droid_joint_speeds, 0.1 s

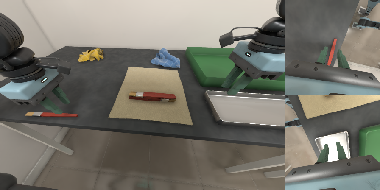R joints 156 49 -98 103 -69 99 -35, 512 -250 106, 0 0 -100, 100 0 0, 26. L joints 152 67 -94 126 -72 98 -27, 421 297 59, 1 -1 -100, -100 -5 -1, 32. Torso joints 213. Base. Head 6 46. Camera 254 8 311, 69 7 -72, 10 -100 0

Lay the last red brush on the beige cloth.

[0.00, -0.01, 0.00, -0.01, 0.00, 0.00, 0.00, 0.77, -0.04, 0.39, 0.05, -0.03, -0.09, 0.13, -0.35, 0.71, 0.000, 0.000, 0.000, 0.00, 0.00, 0.00]
